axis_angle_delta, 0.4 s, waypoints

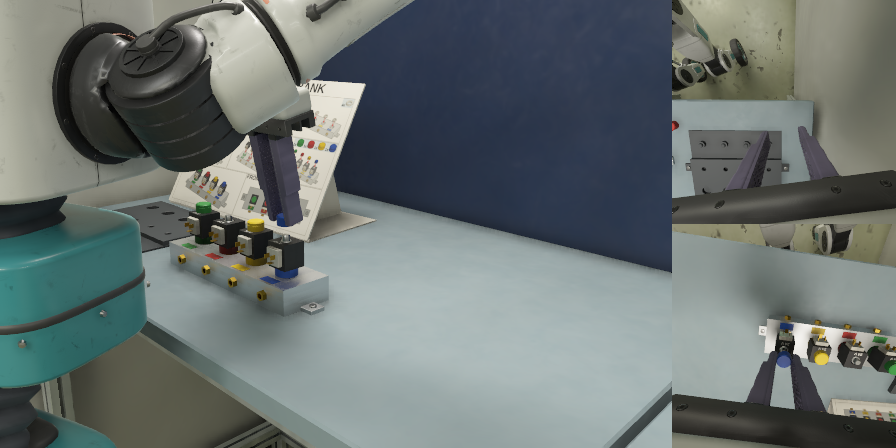R 347 -158 112, 19 -7 -98, 34 94 0, 23. L 420 420 136, 0 0 -100, 19 98 0, 46. Base. Camera -366 -581 339, 86 42 -28, 44 -90 1

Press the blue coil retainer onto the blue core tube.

right position: 0.0 0.0 -1.4; rotation: 0.28 0.43 0.86 0.4; gripper: 0.0
left position: -0.1 0.1 0.0; rotation: 0.93 -0.01 -0.37 0.3
base: 0.0 0.0 0.0
